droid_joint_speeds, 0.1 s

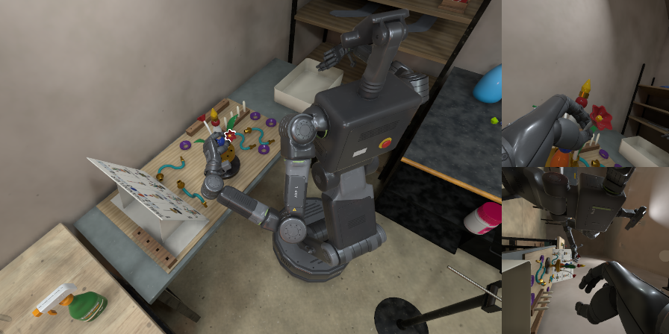R joints 56 39 -46 60 144 -100 -141, 484 -171 1081, 21 89 -40, -83 38 42, 23, tips 15 28 125, 24 65 125, 6 65 125, -10 41 65, -21 39 59. L joints -39 14 70 122 130 -67 -13, 199 412 1113, 56 -78 -29, -78 -38 -49, 2, tips 14 -39 124, 23 -54 125, 7 -57 126, -11 -43 56, -21 -40 53. Torso joints 373. Base. Camera -502 563 1876, 56 -19 -80, -38 -92 -4

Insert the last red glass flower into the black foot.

[0.00, 0.00, 0.00, 0.00, 0.00, 0.00, 0.00, 0.76, 0.000, 0.000, 0.000, 0.000, 0.000, 0.000, 0.000, 0.000, 0.000, 0.000, 0.000, 0.000, 0.000, 0.000, 0.000, 0.00, 0.00, 0.00, 0.00, 0.00, 0.00, 0.00, 1.00, 0.000, 0.000, 0.000, 0.000, 0.000, 0.000, 0.000, 0.000, 0.000, 0.000, 0.000, 0.000, 0.000, 0.000, 0.000, 0.000, 0.000, 0.000, 0.00]
